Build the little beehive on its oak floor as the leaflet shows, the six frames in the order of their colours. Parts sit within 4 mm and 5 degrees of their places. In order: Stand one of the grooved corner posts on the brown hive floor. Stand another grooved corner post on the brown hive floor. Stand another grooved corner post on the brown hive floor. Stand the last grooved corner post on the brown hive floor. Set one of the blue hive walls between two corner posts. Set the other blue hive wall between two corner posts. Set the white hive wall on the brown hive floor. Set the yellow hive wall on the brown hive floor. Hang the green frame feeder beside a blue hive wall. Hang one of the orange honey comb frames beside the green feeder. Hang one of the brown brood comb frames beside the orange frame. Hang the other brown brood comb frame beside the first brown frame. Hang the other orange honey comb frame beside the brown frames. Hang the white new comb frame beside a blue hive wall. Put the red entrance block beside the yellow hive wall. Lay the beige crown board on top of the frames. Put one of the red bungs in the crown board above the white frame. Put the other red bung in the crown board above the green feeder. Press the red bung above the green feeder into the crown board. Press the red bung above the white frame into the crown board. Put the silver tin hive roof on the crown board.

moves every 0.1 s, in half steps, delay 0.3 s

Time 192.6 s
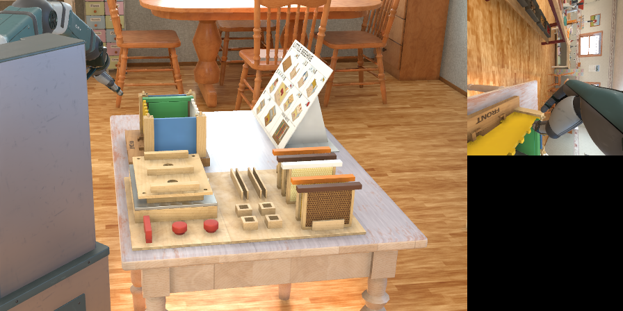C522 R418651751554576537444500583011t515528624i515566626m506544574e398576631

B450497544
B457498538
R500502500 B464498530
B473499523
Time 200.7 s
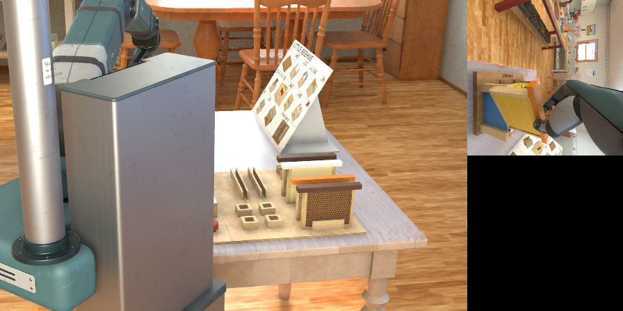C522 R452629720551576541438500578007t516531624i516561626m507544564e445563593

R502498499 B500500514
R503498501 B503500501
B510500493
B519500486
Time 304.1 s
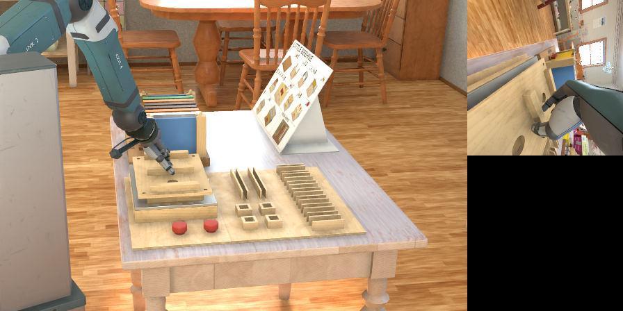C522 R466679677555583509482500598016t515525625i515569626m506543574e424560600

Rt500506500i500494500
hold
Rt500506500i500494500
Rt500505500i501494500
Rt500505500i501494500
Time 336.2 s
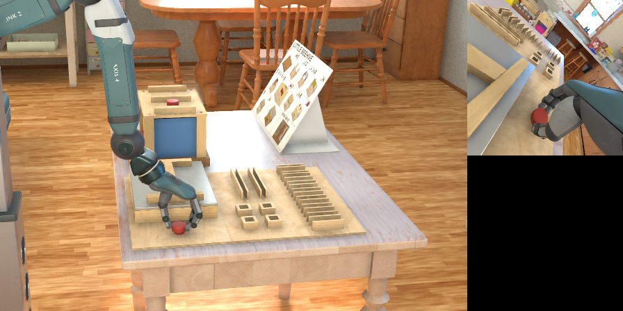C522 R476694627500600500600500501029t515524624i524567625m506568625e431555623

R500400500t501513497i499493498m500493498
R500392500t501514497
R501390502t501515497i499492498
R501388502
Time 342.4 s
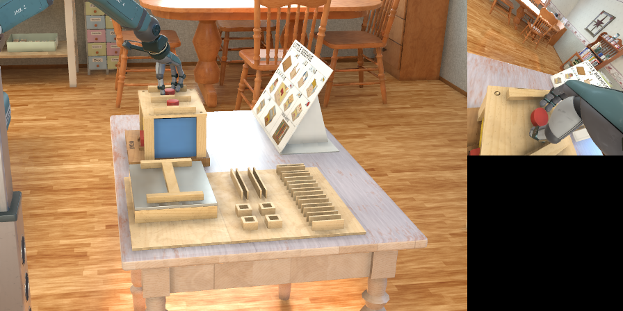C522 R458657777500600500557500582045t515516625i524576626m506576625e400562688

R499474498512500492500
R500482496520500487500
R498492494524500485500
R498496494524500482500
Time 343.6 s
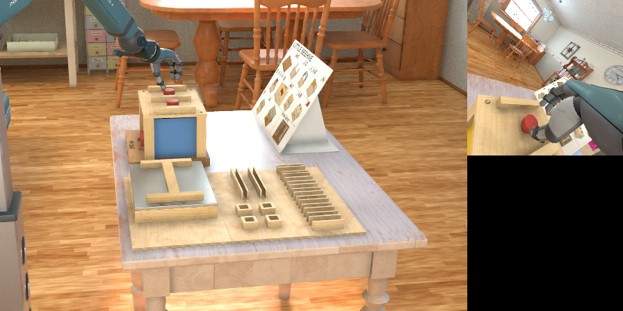C522 R458650776519594527554467577044t515517625i524577626m506577625e397551683

Rt546533489i502539492m500528503
Rt551554472i502552482m499560490
Rt529567457i502551473m498562479
Rt498559457i501526483m498545476
Rt484538472i500511491m499520484
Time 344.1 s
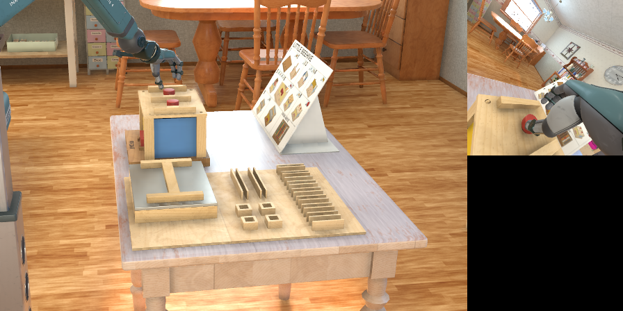C522 R458650776519594527554467577048t538526624i524591625m506587628e397552683

Rt490515489i499501499m500505494
Rt495499502i495484513m499485511
Rt495482512i491452526m499442521
Rt485467513i492423523m500405495
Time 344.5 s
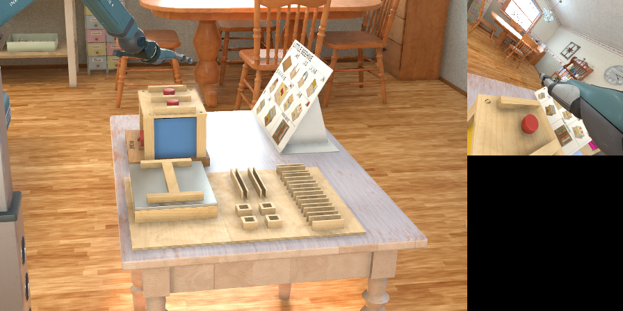C522 R458650776519594527554467577031t563598577i526639602m504650606e397552683

Rt474457505i497426509m502413460
Rt471460495i500453498
Rt478473494i500481496
Rt488486497i500495499m500497492
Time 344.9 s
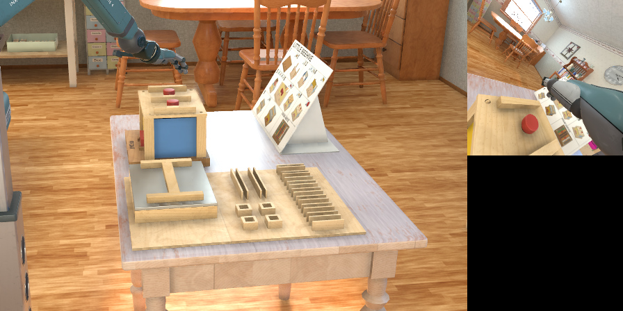C522 R458650776519594527554467577000t553587586i517596627m503593625e397552683

Rt494494498i500497499m501499494
R500502500t497496498
R500506500i499500500
R502512499i500498500m500500499
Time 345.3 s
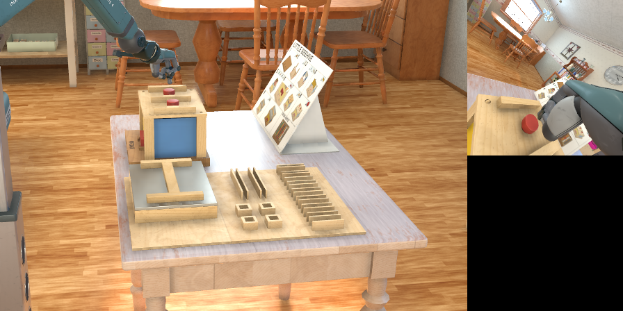C522 R458650776519594527554467577000t524548582i517550625m506544579e397552683

R502514499i500498500
R502514499i500499500
R502512499i500501500
R502512499
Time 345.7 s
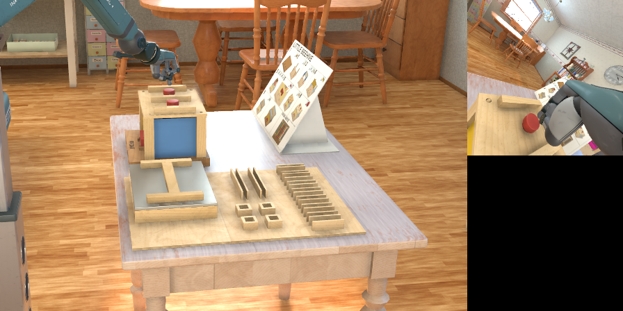C522 R458651776519594527554467577000t521544580i517549625m507543575e398552684

R500514500
R500514500i500502501
R501518497
R501522497
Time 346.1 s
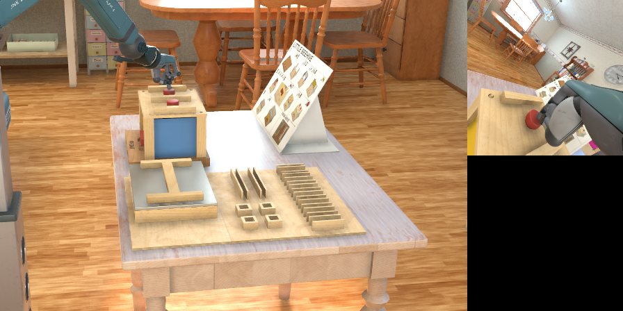C522 R458654776519594527554467577000t521544580i518546624m506543574e398554684

R501526497
R501528497498500501500i499500500
R502532499
R502536499
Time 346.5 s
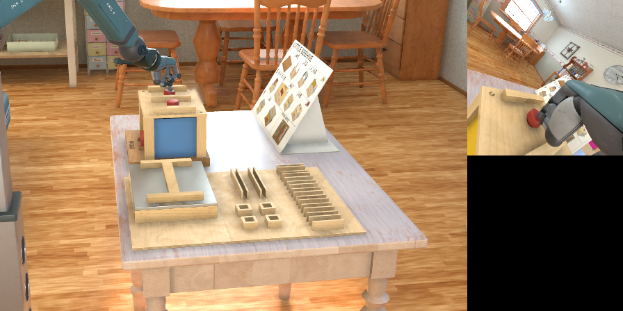C522 R458655776519594528554466577000t521544580i517548625m506543574e399555685

R503540498
R503544498
hold
hold
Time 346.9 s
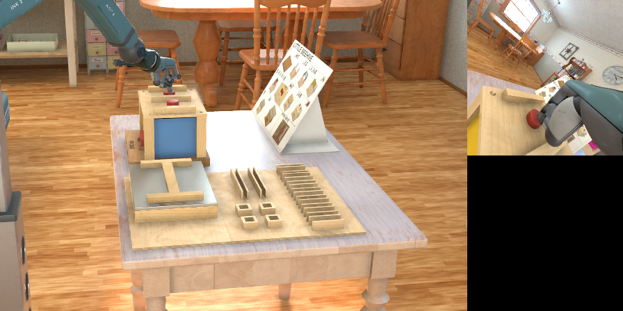C522 R458656776520594529554465576000t521544580i517547624m506543574e399556685

R503504498i499502501
R503468493
R509448477497502502500
R511448450498506501500i500501500
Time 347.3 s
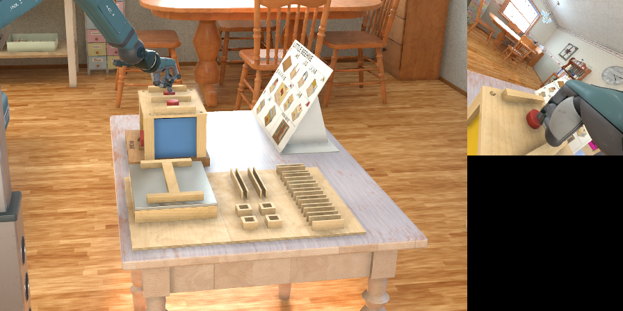C522 R458656776520594529554465576000t521544580i517548625m506543574e399557685

R515472424498508501500i500501500
R518494410497510502500
R516502407497512502500i500502501
R510504415497510502500i500502501
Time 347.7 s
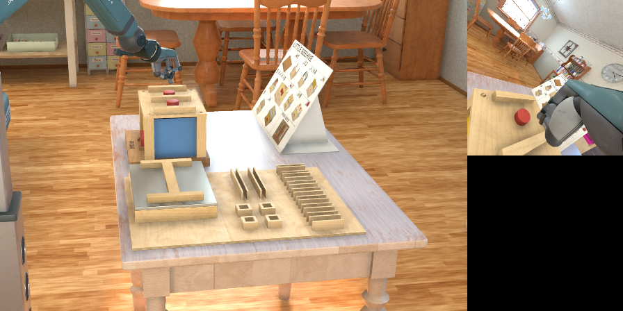C522 R460647769520594526557467576000t521544580i517547624m506543574e398548681

R507522444497506502500
R505538475498504501500
R505530492
R501512497
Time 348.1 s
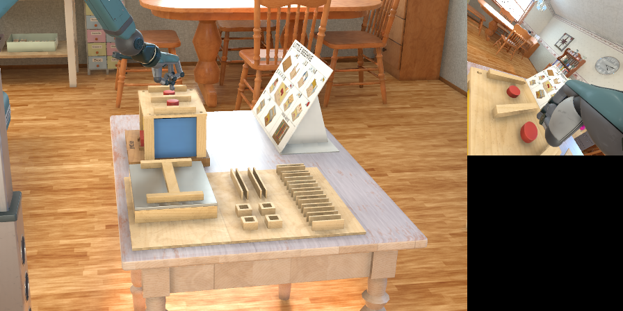C522 R462648751520595523563469572000t521544580i518547624m506543574e398540673

hold
hold
hold
R502506499498500501500
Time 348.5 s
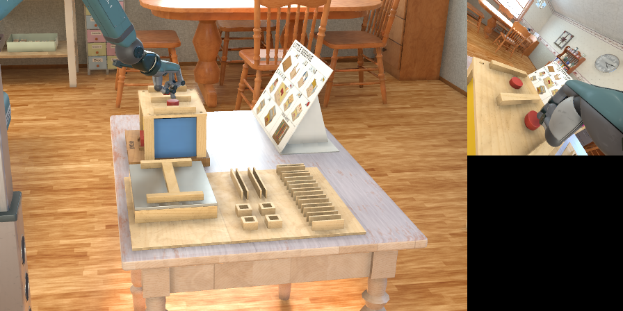C522 R463653749520595522564470571000t521544580i518548625m506543574e400542673

R501510497
R501514497
R501514497
R501516497
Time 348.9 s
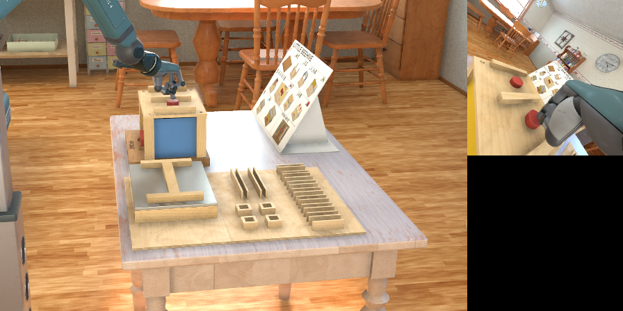C522 R463653748520596522564471571000t521544580i518548625m506543574e400542673

R501520497498500501500
R501524497i500498499
R501528497
R501530497
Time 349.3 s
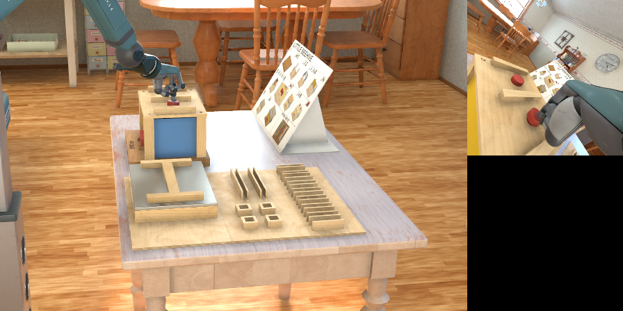C522 R463655748520595522564470571000t521544580i517550625m506543574e401544674

R501534494i499500500
R501538494i499499500
R501540494i499501500
R502542496i500499500
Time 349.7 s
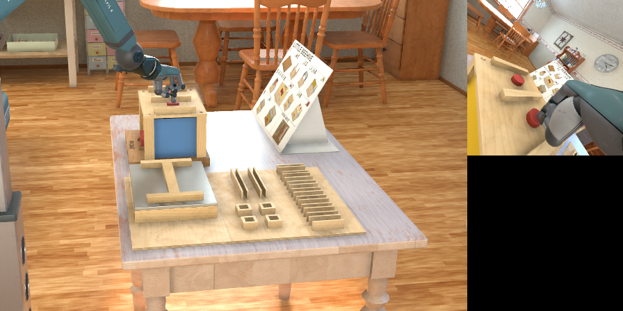C522 R463655748521595523563469571000t521544580i517548624m506543574e401544674

R504542495
hold
R501544494
hold
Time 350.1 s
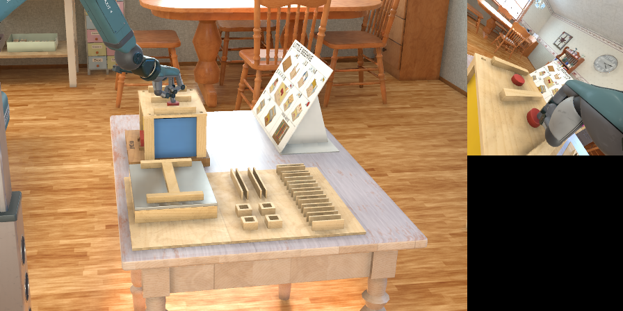C522 R463656748521595524563468571000t521544580i517547624m506543574e402545675

hold
R504506495
R504470495
R506452498i500497499
R500452496i500499500
R499474498i500501500
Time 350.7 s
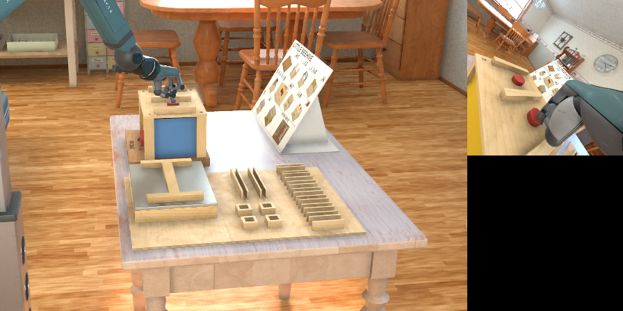C522 R462656748520595522564470571000t521544580i517550625m506543574e401544674

hold
hold
Ri500502501
Ri500502501
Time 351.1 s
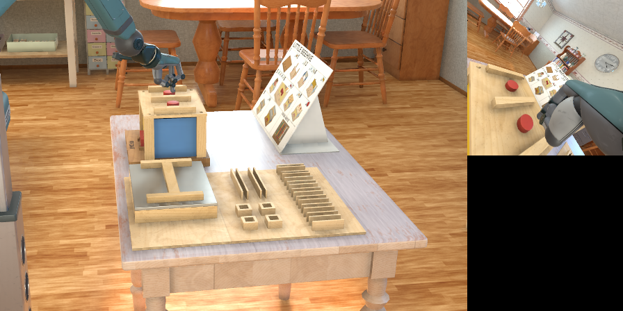C522 R463647748520596521564471571000t521544580i517546624m506543574e399539671

R500500500
Rt500501502i499504501
Rt499499518i498517504
Rt497481538i497538504
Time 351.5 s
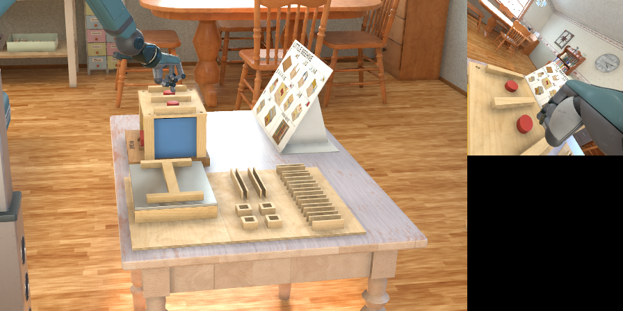C522 R463647748520596521564471571000t521544580i518547624m506543574e399539671

Rt495458541i498548501
Rt495448525i499542496
hold
Rt499479498
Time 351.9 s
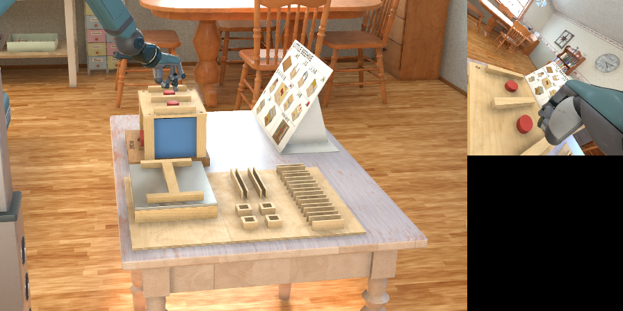C522 R463647748520596521564471571000t520542599i516563628m506543574e399539671

Ri501505498
hold
R501500497t500505501i500496501
R514500467497506502500t500516501i500488500
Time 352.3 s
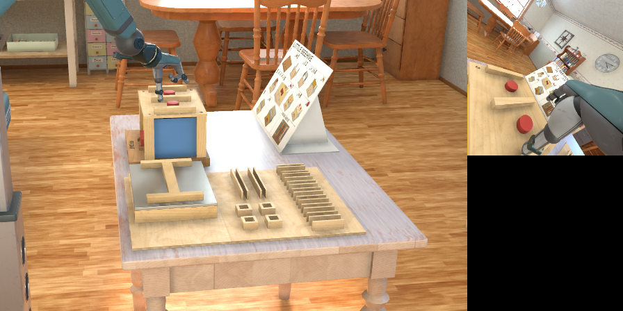C522 R463647748520596521564471571067t515492624i515603625m506543574e399539671

R533498429493512504500t500516501i500490500
R541498405494516506500t500512500i500493499
R538500400494518506500t500511500i500491499
R535500399494518506500t500513500i500489500
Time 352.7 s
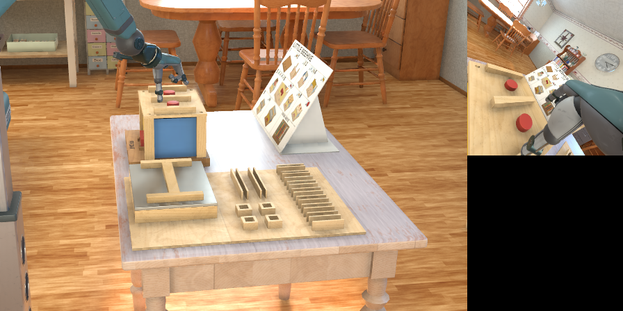C522 R464647745519596520565472571061t515495624i515597626m506543574e399538670

R532500399493518507500t500512500i500488500
R529500396493518507500t500501500i500498500
R524500397494518506500t500505499i500494499m500500498
R520500394495518508500t500502500i500496500m499500500
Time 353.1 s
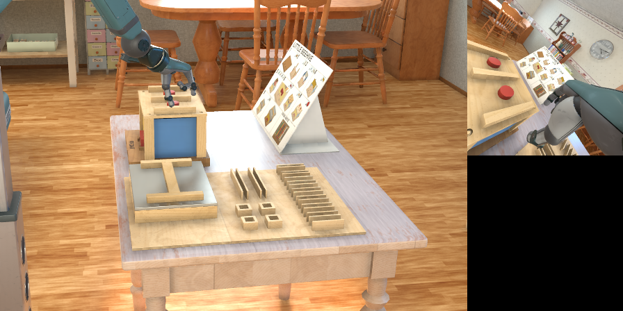C522 R472647725517598514574478563037t515511625i515584625m506543574e401534661

R515500393495520508500m500500501
R510500394495520508500t500502500i500498500m500500501
R506500391495520508500t500509499i500491499m500500498
R502498392494520509500t500502500i500498500m500500499
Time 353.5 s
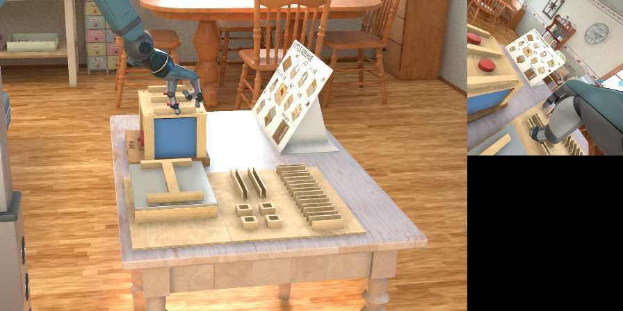C522 R476647703514599508583484553027t515518624i515576625m506544573e403529652

R498498392494520509500t500499500i500501500m500500501
R491498394497520509500m500500501
R486498393497520509500
R481498393497520509500
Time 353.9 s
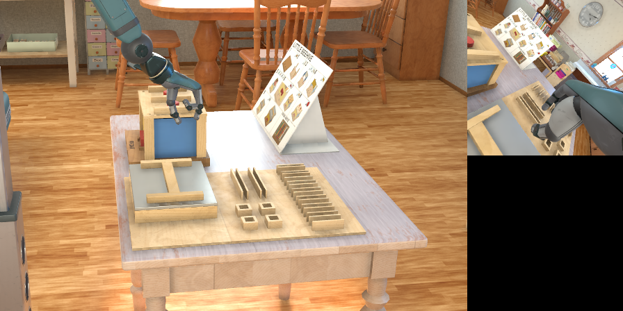C522 R477647681509600504591491541019t515523624i515570625m506543573e402525643

R479498397497520509500
R485498429497514507500
R493500467
hold
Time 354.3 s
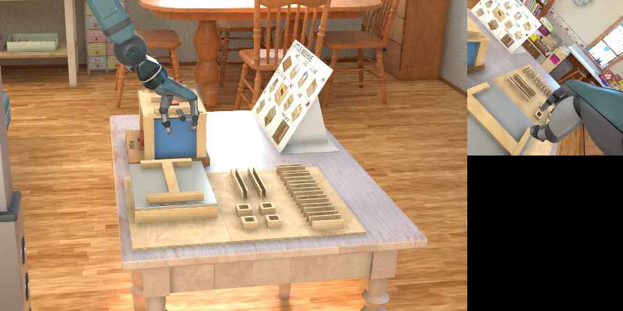C522 R474647659502600501596498527024t515520624i515574625m506543574e399521635

hold
hold
hold
B503500500
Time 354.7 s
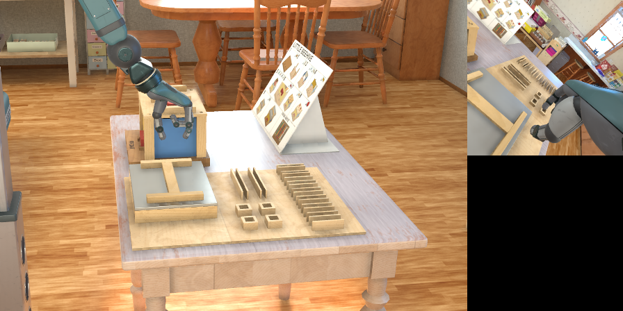C522 R472647650499600499598501521024t515520624i515574625m506543574e398520631

B513500500
B529500498
B543500495
B550499494
